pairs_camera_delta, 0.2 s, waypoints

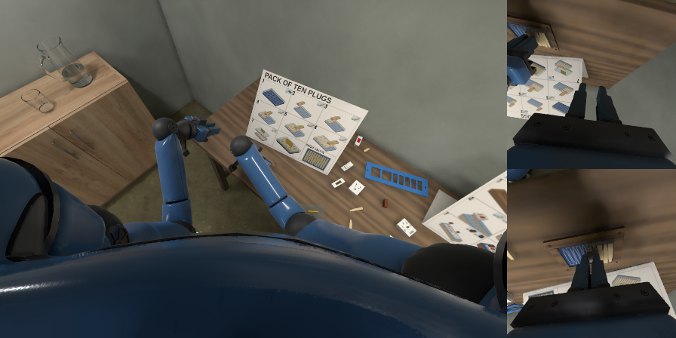R 19 -43 863, 26 14 95, -74 -60 29, 8. L -156 -162 782, 49 -20 85, -74 -60 29, 22. Base. Camera 789, 0 -44 -90

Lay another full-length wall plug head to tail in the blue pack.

R: position x=+1 y=+1 z=+2 rotation rx=+0.1 ry=+0.1 rz=+0.0 grip=-1 | L: position x=+0 y=+0 z=+0 rotation rx=+0.0 ry=-0.1 rz=+0.0 | base forward=+0 left=+0 turn_left=+0.0
